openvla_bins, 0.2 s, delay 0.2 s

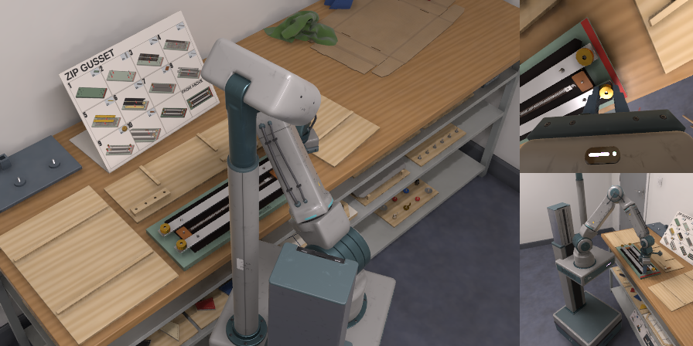R 93 -9 1859, 0 69 72, 95 -22 21, 23. Base. Camera 1379, 0 -69 -72

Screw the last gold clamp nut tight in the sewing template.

128 128 128 128 68 65 96 128 128 128
